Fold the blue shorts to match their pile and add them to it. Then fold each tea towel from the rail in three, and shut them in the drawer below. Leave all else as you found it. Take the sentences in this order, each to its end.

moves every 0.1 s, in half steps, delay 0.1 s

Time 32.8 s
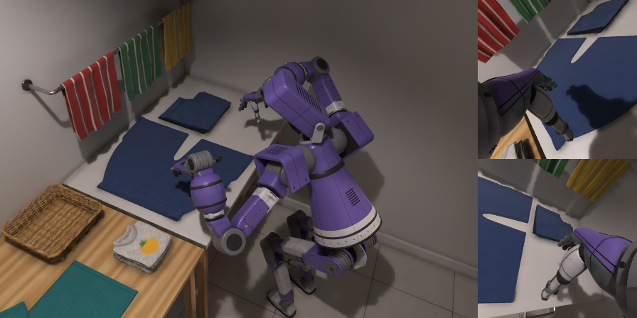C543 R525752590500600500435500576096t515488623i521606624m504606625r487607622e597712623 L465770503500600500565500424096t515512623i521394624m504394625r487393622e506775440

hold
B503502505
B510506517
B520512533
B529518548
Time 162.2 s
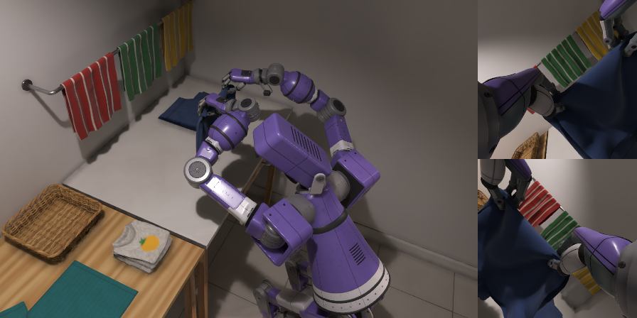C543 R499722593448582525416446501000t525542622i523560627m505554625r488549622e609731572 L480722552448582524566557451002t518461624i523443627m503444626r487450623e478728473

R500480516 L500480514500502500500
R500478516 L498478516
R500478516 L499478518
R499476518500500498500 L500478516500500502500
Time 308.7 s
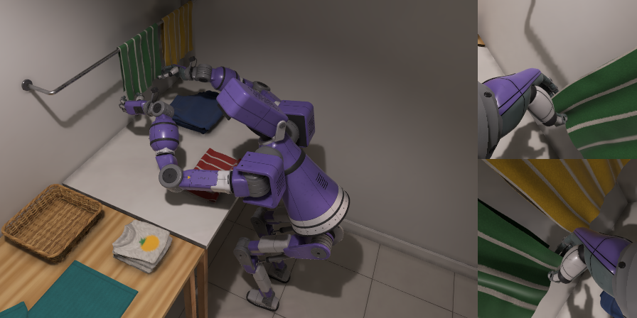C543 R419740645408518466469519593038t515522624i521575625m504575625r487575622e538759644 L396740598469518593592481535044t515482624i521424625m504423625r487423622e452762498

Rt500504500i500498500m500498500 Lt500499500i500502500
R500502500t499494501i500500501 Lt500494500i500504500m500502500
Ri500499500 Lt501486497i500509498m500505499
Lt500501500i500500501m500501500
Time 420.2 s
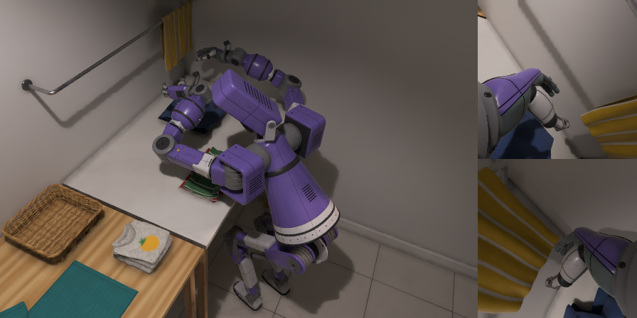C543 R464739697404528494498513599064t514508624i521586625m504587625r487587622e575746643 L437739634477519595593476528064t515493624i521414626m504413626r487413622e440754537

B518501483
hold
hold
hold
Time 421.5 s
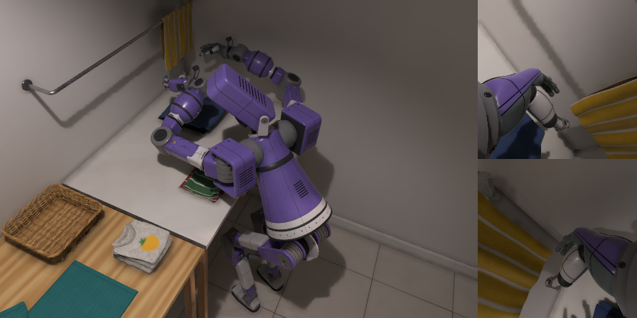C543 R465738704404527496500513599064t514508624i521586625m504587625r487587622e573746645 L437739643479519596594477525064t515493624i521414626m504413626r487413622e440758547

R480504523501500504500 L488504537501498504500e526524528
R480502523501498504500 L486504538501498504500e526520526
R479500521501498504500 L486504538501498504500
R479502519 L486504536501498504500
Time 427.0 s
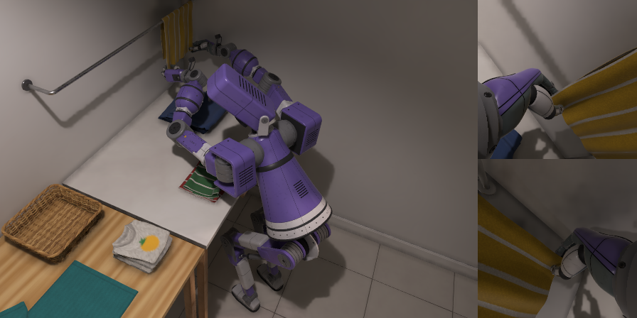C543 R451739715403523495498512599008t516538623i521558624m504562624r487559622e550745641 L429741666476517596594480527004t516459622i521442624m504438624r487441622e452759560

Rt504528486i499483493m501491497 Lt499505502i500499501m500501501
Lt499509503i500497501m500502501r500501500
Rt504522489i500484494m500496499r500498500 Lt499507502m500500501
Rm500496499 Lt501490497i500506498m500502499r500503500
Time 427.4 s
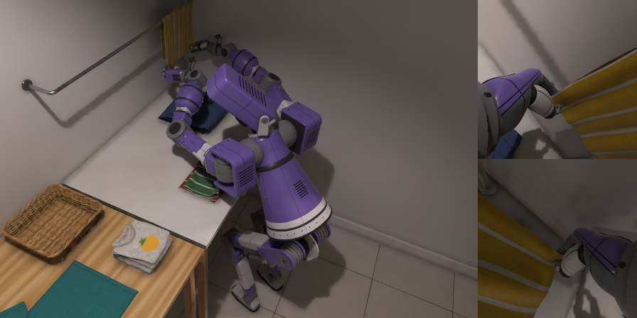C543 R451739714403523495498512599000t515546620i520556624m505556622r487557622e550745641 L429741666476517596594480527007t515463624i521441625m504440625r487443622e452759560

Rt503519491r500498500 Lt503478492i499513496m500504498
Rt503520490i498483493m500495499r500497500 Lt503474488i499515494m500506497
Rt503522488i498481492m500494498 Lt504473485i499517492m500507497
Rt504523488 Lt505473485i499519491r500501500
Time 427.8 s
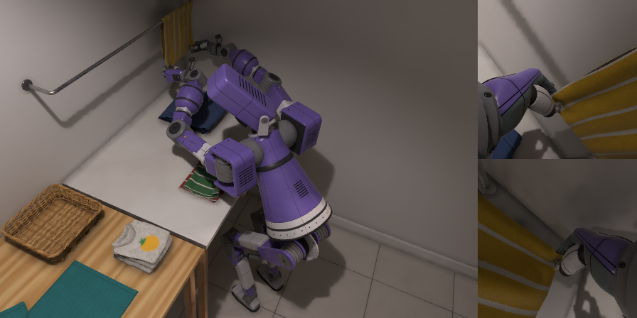C543 R451739714403523495498512599000t515547621i520556625m504555623r487554622e550745641 L429741666476517596594480527000t515454621i520443625m504445623r487445622e452759560

Rt504524487i499480492m500494498r500499500 Lt505475486m501505498
Rr500499500
Rt502524486i496480491m501494497r500498500 Lm501506498
R498500500t503524487i494480491m501494498r500498500
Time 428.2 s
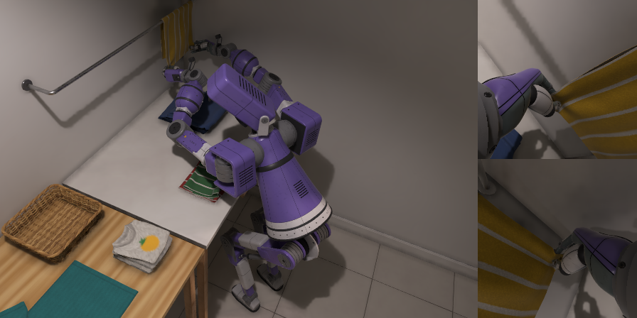C543 R451740714403523495498512599000t516549620i526554625m504553623r487552622e550745641 L429741666477517596594480527000t514452620i517441625m504445623r487446622e452759560

hold
Li503522491r500501500
Ri497478490m501493497r500499500 Lt506476487
Rt505523487
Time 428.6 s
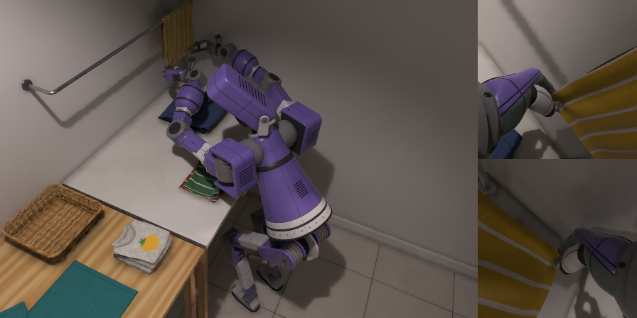C543 R451740714403523495498512599000t514550620i522556626m504554625r487551622e550745641 L429741666476517596594480527000t515452621i518442625m504445624r487447622e452759560

Rr500499500 L500500500
Li501523490m500507496r500501500
Rm500491495 Lt505475486
hold
Lm501506497
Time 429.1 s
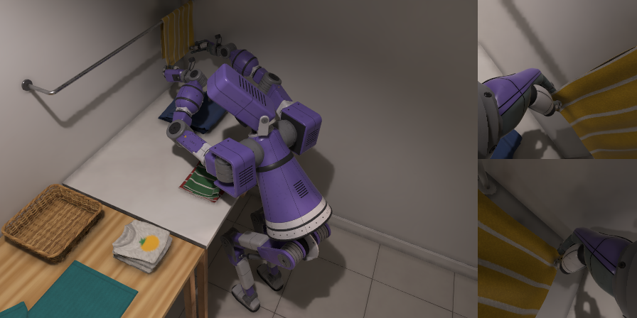C543 R451740714403523495498512599000t514551620i522556626m504554625r487550622e550745641 L429741666476517596594480527000t516452621i520441626m504445623r487448622e452759560

R500500498r500499500
hold
hold
hold
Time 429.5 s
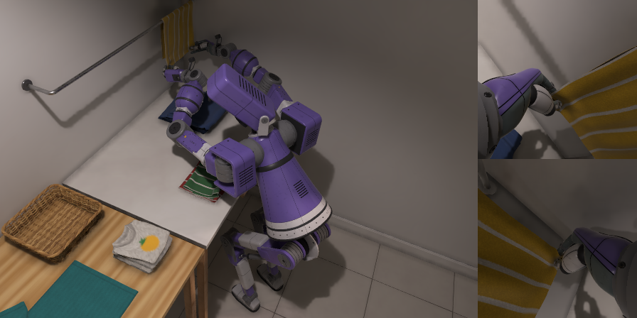C543 R451740714403523495498512599000t514551620i522556626m504554625r487549622e550745641 L429741666476517596594480527000t516452621i520441626m504446623r487448622e452759560

hold
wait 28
R507496497 L507496497
R513492494 L511490494502500500500e496494499
R522488489500498502500 L518484491e494492497
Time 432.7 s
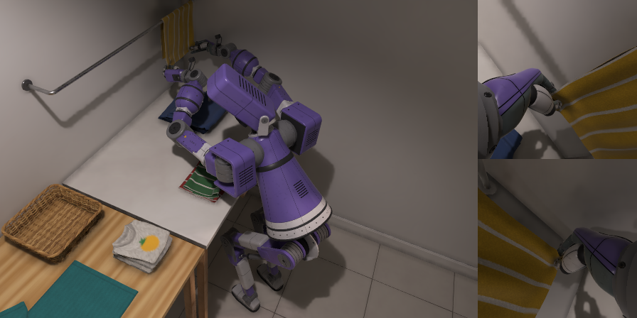C543 R451739714403523495498512599000t514551620i522556626m504554625r487549622e553745642 L430740666476517596594480527000t516452621i520441626m504446623r487448622e452758560

R526482486 L524480490
R533476483499496504500 L528474486502502502500
R536470479501496504500 L533466483502504502500
R538466480499494504500e552490506 L535462481502504502500
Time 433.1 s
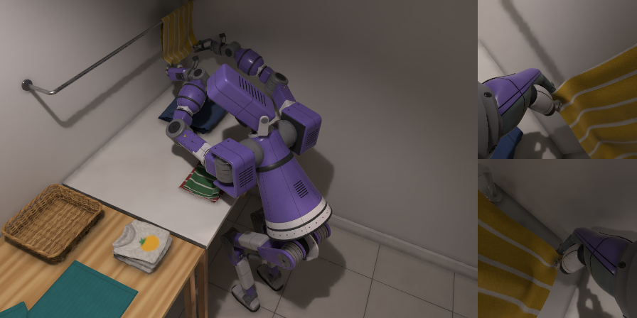C543 R456736711403522494496512599000t514551620i522556626m504554625r487549622e560745644 L434736663477515596595481526000t516451621i520441626m504445623r487448622e451757560

R536460479500494502500 L533456481502502502500
R533456481502494502500 L531454483502502502500
R529454480501496504500 L529452484502502502500e500476502
R525448484499496504500 L527450484502504502500e498470502
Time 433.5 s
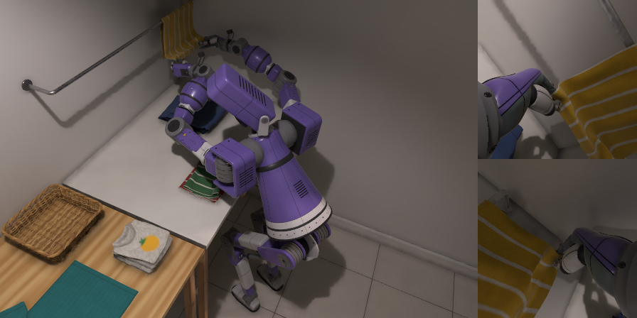C543 R465726706402519490492511599000t514550620i522555626m504554625r487549622e571743645 L442726659479514597596482523000t516451621i520441626m504445623r487448622e451753560

R523448485500494502500 L523448483502502502500
R521446485500494502500 L521446485502502502500
R521444485500496502500 L520444487502502502500
R521442485502496502500 L519442485502502502500
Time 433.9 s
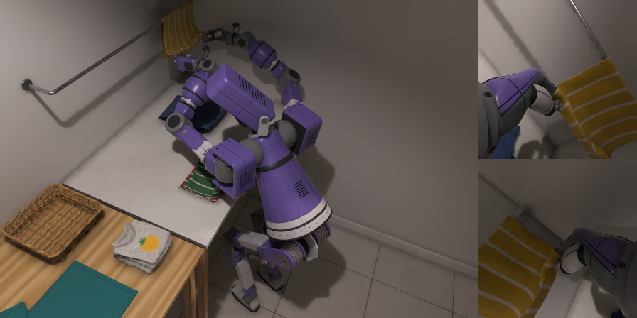C543 R470715703402517487489511599000t514550620i522555626m504554625r487549622e573739645 L447715656481512597596483521000t516451621i520441626m504445623r487448622e452747561

R519442485502496502500 L517442484502504502500e500462498
R518442487499496504500 L519442485502504502500
R518442487499494504500 L517440484502502502500
R519440485e503470494 L519442485502502502500
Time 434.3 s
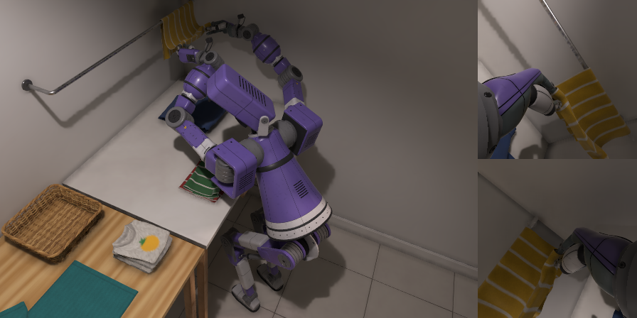C543 R474702700402515484485510598000t514550620i522555626m504555625r487549622e574735644 L451702652483511598597485519000t516451621i520441626m504445623r487448622e453739562

R518444487500496502500 L519444485502502502500
R518444487 L519444485502502502500
R518444487500496502500 L519444485502502500500
R518444487500496502500 L518444487502502500500
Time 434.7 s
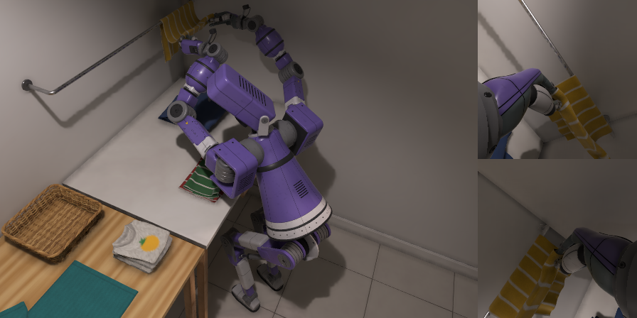C543 R478690696403514481482510598000t513550620i522555626m504555625r487549622e574728643 L455690649484509598597486517000t516451621i520441626m504445623r487448622e456732562

R519444485500496502500 L519442485502502502500e513454496
R519442483502496502500 L519442485502502502500
R519444485 L517444484e512454490
R518440487500496502500 L519442485500504500500e512444486
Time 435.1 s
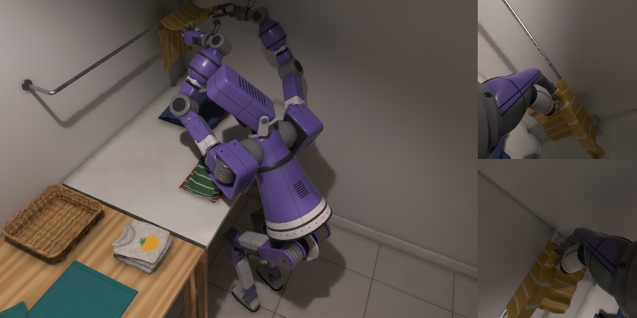C543 R482678693403512478479509597000t513550620i522555626m504555625r487549622e572722641 L459678646485508599598486516000t516451621i520441626m504445623r487448622e459722561

R516444486 L517444482500504502500e512450486
R516450486500496502500 L515448484502502502500e516460490
R514450486 L514450486e516460488
R514458490 L514458490502502500500e513460484
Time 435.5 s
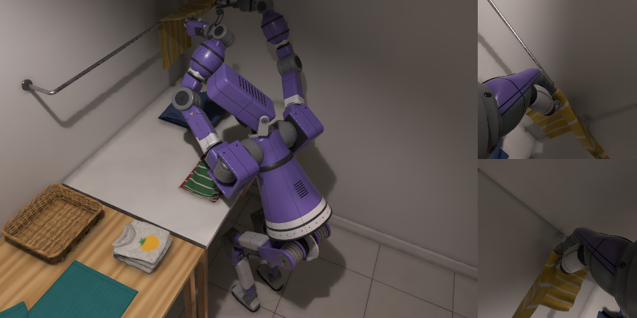C543 R485666690404511475476509597000t513550620i522555626m504555625r487549622e569715638 L463666643487507599598487514000t516451621i520441626m504445623r487448622e462712558

R509464491500498500500 L511466492e512468488
R507474495 L507474493
R505480495 L505480495500502502500
R502492498500500502500
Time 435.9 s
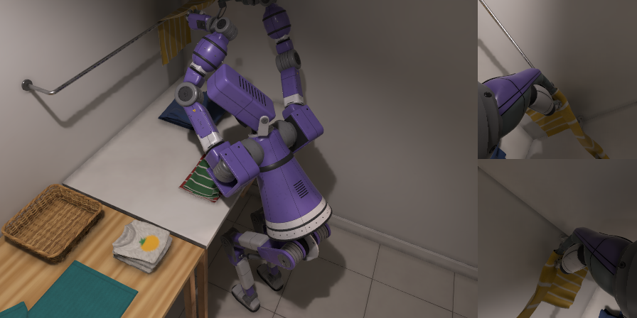C543 R487660688404511474475509596000t513550620i522555626m504555625r487549622e567710635 L465660641488507599598487513000t516451621i520441626m504445623r487448622e464708557

L500496498
R500500502500500500500 L500500500
hold
hold
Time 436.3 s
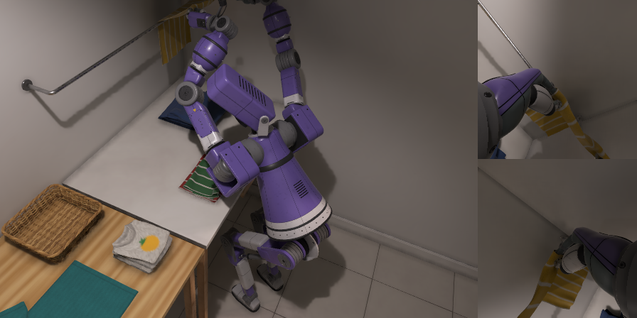C543 R487659688404510474475509596000t513550620i522555626m504555625r487549622e567709635 L465659641488507599599488512000t516451621i520441626m504445623r487448622e464707556

hold
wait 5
B499500500
B493498500
B482494500
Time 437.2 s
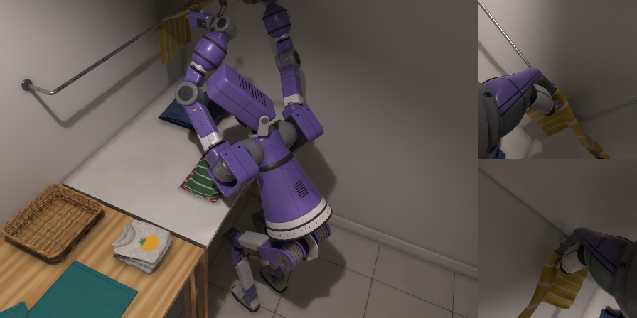C543 R488659688404511474475509596000t513550620i522555626m504555625r487549622e567709634 L465659641488507599599488512000t516451621i520441626m504445623r487448622e465707556

B468489500
B456485500
B446482500
B443481500
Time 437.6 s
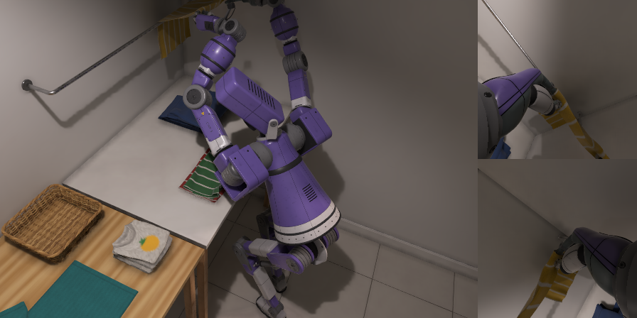C543 R498659682404511474475509596000t513550620i522555626m504555625r487549622e578709628 L476659635489507599598488512000t516451621i521441626m504445623r487448622e475707550

B441481500
B445482500
B453484499
B463487499
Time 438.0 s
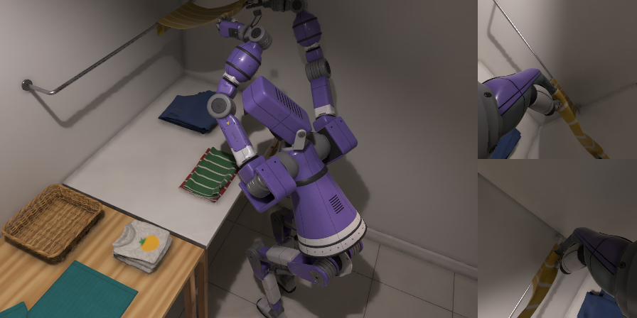C543 R524658668404510474475509596000t513550620i522555626m504555625r487549622e605709613 L502658620488507599599488512000t516451621i521441626m504445623r487448622e502707535

B475492500
B490497500
hold
hold
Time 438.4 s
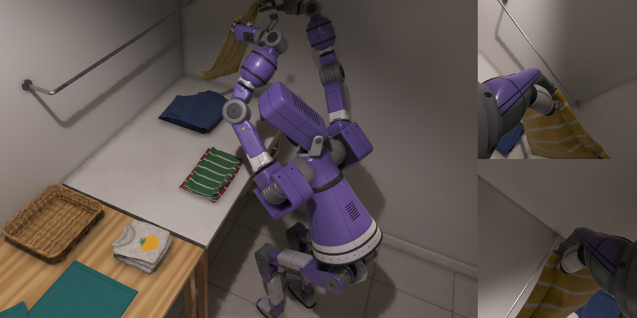C543 R533658663404510474475509596000t513550620i522555626m504555625r487549622e611709610 L511658615488507599599488512000t516451621i521441626m504445623r487448622e508707532

hold
hold
hold
hold
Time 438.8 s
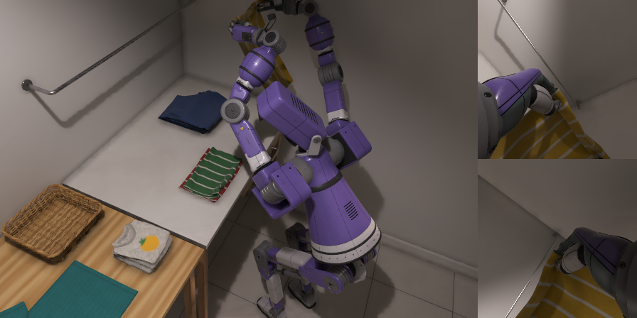C543 R532658664404510474475509596000t513550620i522555626m504555625r487549622e611709610 L509658616489507599599488512000t516451621i521441626m504445623r487448622e508707532

hold
hold
hold
hold
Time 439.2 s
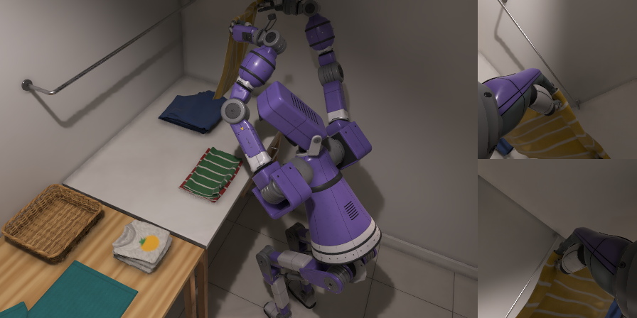C543 R532658664404510474475509596000t513550620i522555626m504555625r487549622e611709610 L509659616489507599599488512000t516451621i521441626m504445623r487448622e508707532

hold
hold
hold
hold
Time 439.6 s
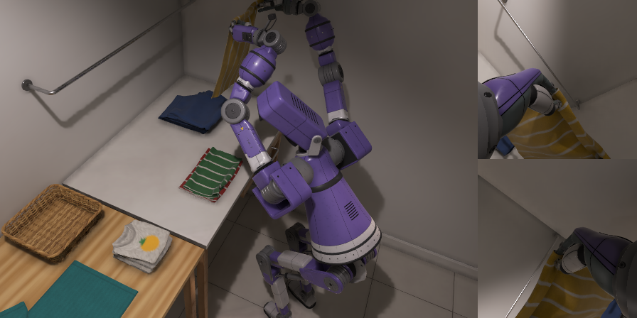C543 R532658664404510474475509596000t513550620i522555626m504555625r487549622e611709610 L509659616489507599599488512000t516451621i521441626m504445623r487448622e508707532

hold
hold
hold
hold
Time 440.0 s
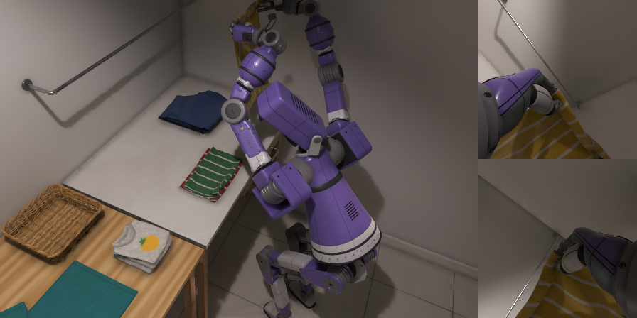C543 R532658664404510474475509596000t513550620i522555626m504555625r487549622e611709610 L509659616489507599599488512000t516451621i521441626m504445623r487448622e508707532

hold
B500500501
B499500510
B496500526
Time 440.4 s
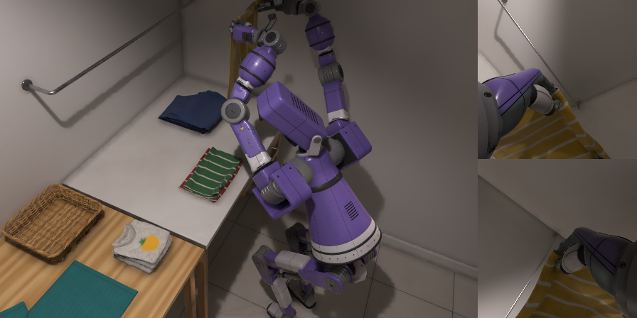C543 R531658664404510474475509596000t513550620i522555626m504555625r487549622e610709610 L509659616488507599599488512000t516451621i521441626m504445623r487448622e508707531

B492499543
B490499556
B489499564
B488498570
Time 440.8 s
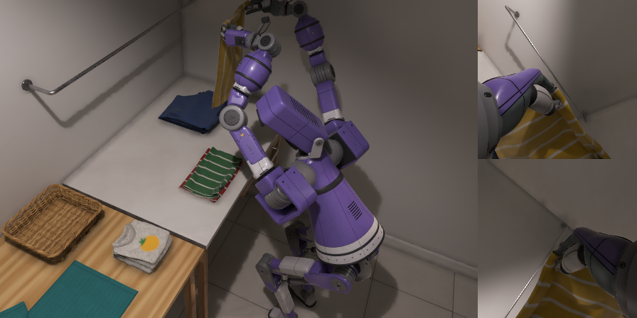C543 R515658653407510464464509593000t513551620i522555626m504555625r487549622e600709609 L498659604478507597597488523000t516451621i521441626m504445623r487448622e506707520

B488498568
B489498564
B491499552
B493499539
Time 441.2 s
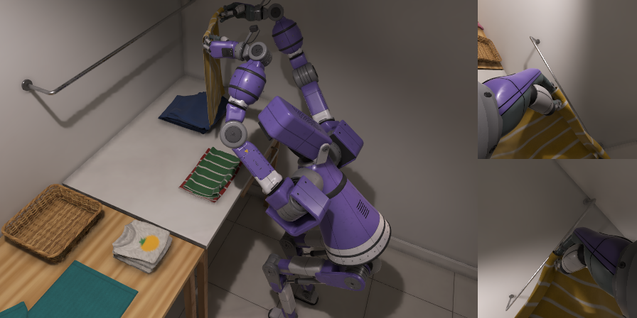C543 R486658628418510444445509583000t513551620i522555626m504555625r487549622e577709602 L481658575457507590589488544000t515450621i521441626m504445623r487448622e507707494

B496500523
hold
hold
hold
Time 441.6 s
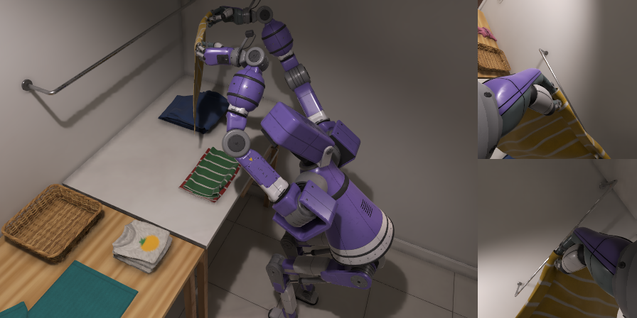C543 R480658620421510440440509580000t513551620i522555626m504555625r487549622e573709601 L477659567452507587586488549000t515450621i521441626m504445623r487448622e508707489

hold
hold
hold
hold
